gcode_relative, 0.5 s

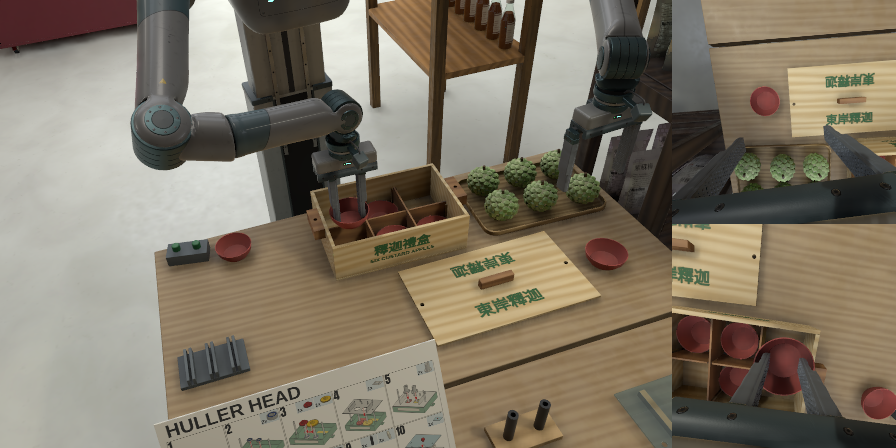R 422 -26 865, 1 0 -100, -10 -99 0, 46. L 624 441 948, 0 0 -100, 0 -100 0, 128. Base. Camera 1349 -340 1692, -72 22 -66, 35 93 -8

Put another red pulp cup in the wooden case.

T1 G91 G1 X0.4 Y0.2 Z-67.0 A0.0 B0.0 C0.0 S50.4
